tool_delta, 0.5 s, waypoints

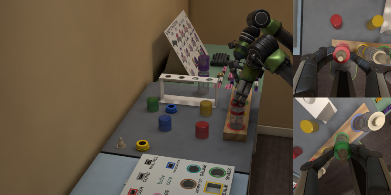R 354 679 1503, 1 100 2, 81 -1 58, 35, tips 0 -26 144, 12 26 147, -12 26 146. L 303 678 1315, -31 95 4, 27 4 96, 35, tips 0 25 145, 12 -26 146, -12 -27 146. Base. Camera 831, -2 45 89, 100 5 0

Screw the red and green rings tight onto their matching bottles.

R501498510501500459485t500531486i500474491m500472489 L501503504528498410485t500468486i500528489m500528489 B500500500
